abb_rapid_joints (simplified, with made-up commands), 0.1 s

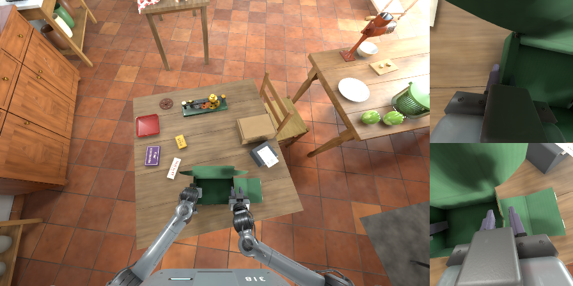R joints -17 24 -61 98 51 -32 21, 287 -114 107, 69 1 -72, 1 -100 0, 33. L joints -17 6 -30 85 18 -54 16, 299 117 19, 25 0 -97, 1 -100 0, 13. Torso joints 659. Base. Head 0 69. Camera 216 0 986, 36 0 -93, 0 -100 0
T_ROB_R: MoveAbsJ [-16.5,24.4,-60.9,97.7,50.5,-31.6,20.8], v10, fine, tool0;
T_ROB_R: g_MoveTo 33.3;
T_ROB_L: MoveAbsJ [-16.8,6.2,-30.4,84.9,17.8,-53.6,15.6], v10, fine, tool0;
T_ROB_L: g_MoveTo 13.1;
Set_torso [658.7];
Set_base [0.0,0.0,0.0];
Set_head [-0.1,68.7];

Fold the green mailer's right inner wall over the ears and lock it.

T_ROB_R: MoveAbsJ [-18.1,32.5,-52.4,107.2,34.6,-48.2,28.6], v400, fine, tool0;
T_ROB_R: g_MoveTo 13.3;
T_ROB_L: MoveAbsJ [-17.1,6.3,-30.8,84.2,18.1,-51.7,15.8], v40, fine, tool0;
T_ROB_L: g_MoveTo 3.9;
Set_head [0.1,68.7];
